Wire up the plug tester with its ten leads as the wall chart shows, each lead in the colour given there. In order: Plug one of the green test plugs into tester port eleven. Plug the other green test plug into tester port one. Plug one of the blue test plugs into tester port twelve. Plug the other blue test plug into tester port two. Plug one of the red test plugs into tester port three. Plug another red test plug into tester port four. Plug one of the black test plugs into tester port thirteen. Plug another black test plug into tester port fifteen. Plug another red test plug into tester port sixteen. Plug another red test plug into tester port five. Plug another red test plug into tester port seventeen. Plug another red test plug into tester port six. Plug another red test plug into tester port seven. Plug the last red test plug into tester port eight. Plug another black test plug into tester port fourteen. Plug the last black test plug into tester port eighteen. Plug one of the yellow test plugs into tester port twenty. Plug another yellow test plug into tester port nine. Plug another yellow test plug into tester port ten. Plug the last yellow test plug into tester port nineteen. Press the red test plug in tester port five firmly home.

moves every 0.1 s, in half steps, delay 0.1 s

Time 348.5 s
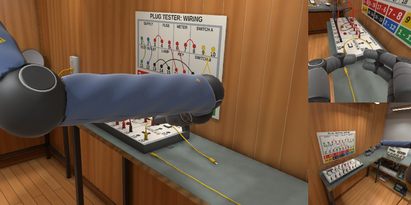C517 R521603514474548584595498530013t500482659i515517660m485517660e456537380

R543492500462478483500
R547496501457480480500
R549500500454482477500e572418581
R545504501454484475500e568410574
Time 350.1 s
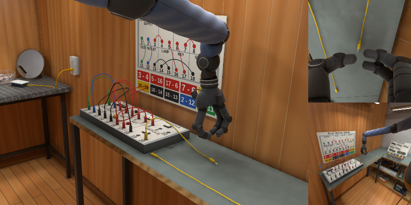C517 R555618510512599492581495558013t500482659i515517660m485517660e485499431

hold
R495498503500500498500
hold
hold
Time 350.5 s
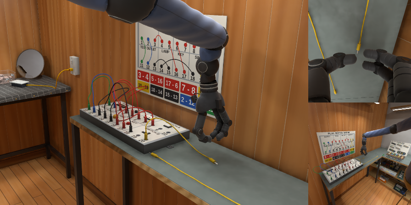C517 R555619510513599492581494558013t500482659i515517660m485517660e485500432

R497510505500504500500
R497528507500508500500
R496548509500514500500
R496560511500520498500
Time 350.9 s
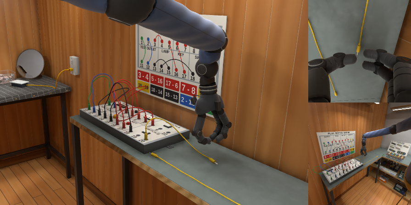C517 R555625511512599491585495553013t500482659i515517660m485517660e484503436

R494564511500518498500
R495558507500512498500
R496542503
R496530499502502498500
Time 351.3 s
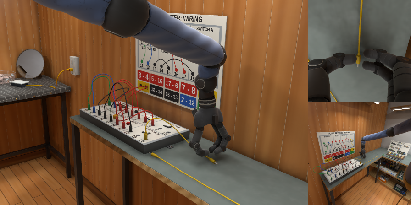C517 R555637513511599490589495545013t500482659i515517660m485517660e481510444

R496512501
R498502498
Rt500499500
hold
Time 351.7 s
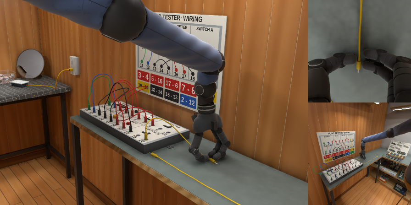C517 R555639513512599491589494544012t500482658i515517659m485517660e480511444

Rt500503500i500497501m500496500
Rt500504501i500496501m500495500
Rt500504501m500495500
Rt500504500i500496501m500495500
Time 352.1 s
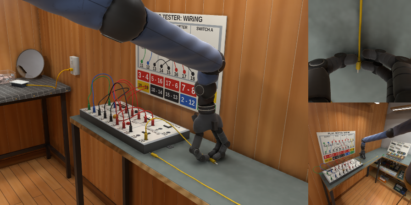C517 R555639513512599491589493544005t500485658i515513659m485513660e480511443

Rt500499500i500496501m500499500
Ri500496501
Ri500496501
Ri500496501m500501500
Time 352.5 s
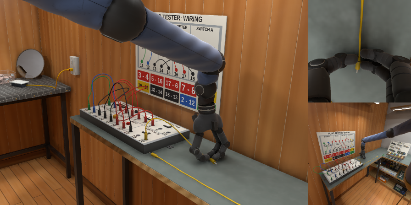C517 R555639513512599491589493544003t500485658i515508659m485512660e480511443

Ri500496501
Ri500496501
Ri500496501
Rt500502499i500501500m500498499
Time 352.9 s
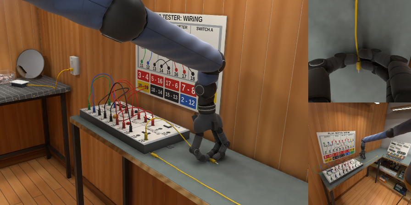C517 R555639513512599491589493544002t500484658i515505659m485513660e480511443

Rt500504499i500500499m500496499
hold
Ri500499500m500497499
hold
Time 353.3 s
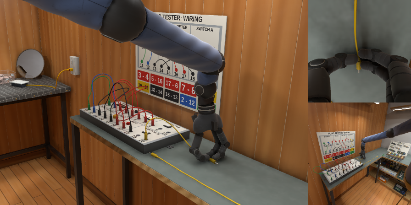C517 R555639513512599491589494544001t500486658i515506659m485513660e480511443

hold
R496492499
R496482501
R496464501
R496450501t500502499i500499500e512474500
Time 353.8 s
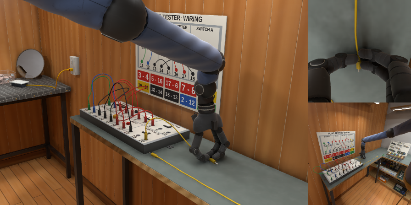C517 R555637513512599490589493545001t500486659i515506659m485512660e481510442

R498450498
R498458500
R496476501
hold
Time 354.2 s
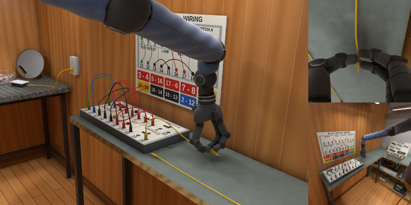C517 R555629513512599491589493545001t500486659i515506660m485512660e483505439

hold
hold
hold
hold
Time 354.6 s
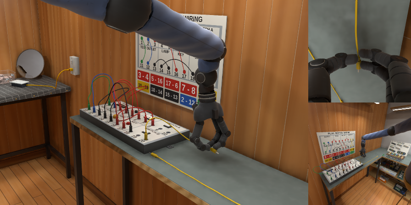C517 R555629513512599490589493545001t500486659i515506660m485512660e483505439

hold
R496494499
hold
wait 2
R491476506t500503498i500498499
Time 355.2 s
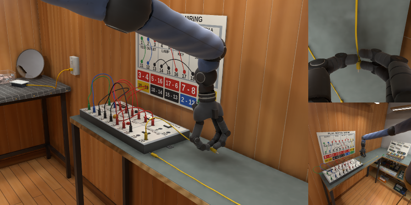C517 R555628512512599490589493545001t500486659i515506660m485512660e483505438

R486452509502500502500m500497499
R482432512514502509500
R477426509530504518500i500498499
R473424509542504524500t500504498i500497499
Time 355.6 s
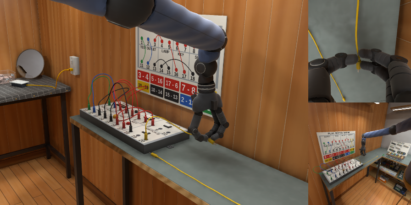C517 R551617515506600501590494543001t500486659i515506660m485512660e485502429

R466430511546504525500t500505497m500496498
R458440517548506525500i500496498m500495498
R451450520550506527500t500506497
R445460519550506527500t500507496i500496497m500494497e473536416
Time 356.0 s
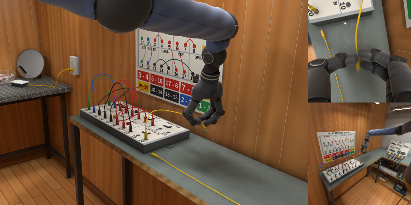C517 R543604519490594533592496538000t500486659i515505660m485511660e482505409

R443470520552506524500i500496498e470544420
R442478524552506524500
R440486526554506524500
R441494532553506522500
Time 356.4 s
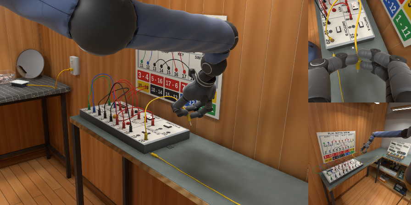C517 R531599525478575563594500533000t500486659i515505660m485511660e474515393

R442506534553508520500
R445520540553508520500
R449534541555508520500
R461552540555510520500
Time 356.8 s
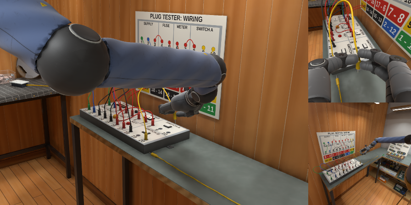C517 R519604535474540588596502528000t500486659i515504660m485511660e463532387

R472568542551510518500
R473566560539508511500
R472554583524506505500
R472532595511504502500e490536582
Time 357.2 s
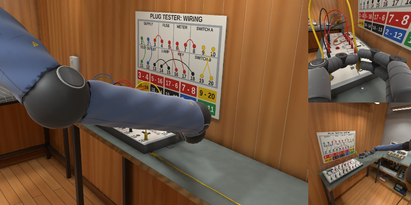C517 R514616549475516595597504525000t500486659i515504660m485511660e454549400

R473516591e498520572
R479502569e500512553
R485500548e500508539
R493498524t500506496m500495498e500504522
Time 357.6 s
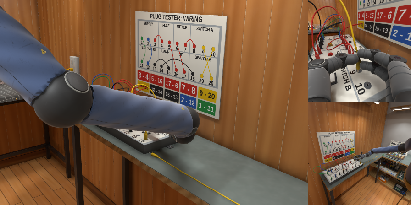C517 R511617561476516596597504524000t500486659i515505660m485511660e453552411

R496496509t500504497i500498499m500496499e502500512
Rt500504498i500499499m500497499
hold
hold
